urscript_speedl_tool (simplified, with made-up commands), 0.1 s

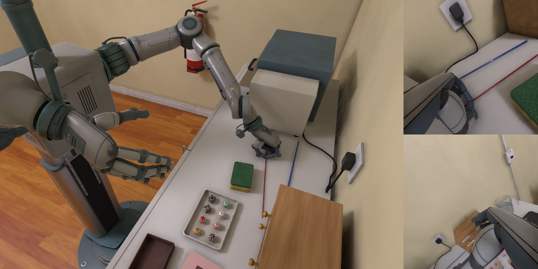R -87 291 305, 80 37 47, 43 20 -88, 93, tips 15 -10 122, 21 103 119, 4 105 123, -13 105 119, -28 102 98. L 225 668 585, 1 99 -11, -97 3 24, 0, tips 18 -40 102, 20 -52 102, 7 -32 71, -8 -28 66, -17 -31 57. Camera 662, -1 68 73, 100 1 0

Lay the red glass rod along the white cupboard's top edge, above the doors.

right: speedl(in_tool([0.000, 0.000, 0.000, 0.00, 0.00, 0.00]), a=5)
right: rq_move(0)
right: set_thumb([0.000, 0.000, 0.000])
right: set_index([0.000, 0.000, 0.000])
right: set_middle([0.000, 0.000, 0.000])
right: set_ring([0.000, 0.000, 0.000])
right: set_little([0.000, 0.000, 0.000])
left: speedl(in_tool([-0.003, 0.003, -0.001, 0.00, 0.00, 0.00]), a=5)
left: rq_move(255)
left: set_thumb([0.000, 0.000, 0.000])
left: set_index([0.000, 0.000, 0.000])
left: set_middle([0.000, 0.000, 0.000])
left: set_ring([0.000, 0.000, 0.000])
left: set_little([0.000, 0.000, 0.000])
